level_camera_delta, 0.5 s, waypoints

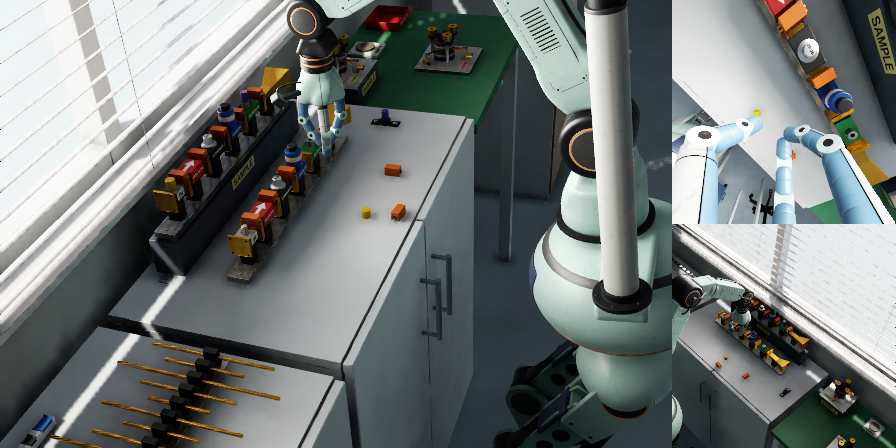R -93 843 1456, 0 100 -1, -10 1 100, 19, tips 0 -36 146, 7 4 146, -8 4 147. Base. Camera 1002, -5 58 81, 100 9 0

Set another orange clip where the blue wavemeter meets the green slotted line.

R601545469501419500499t500500500i499500500m501500499 B500500500
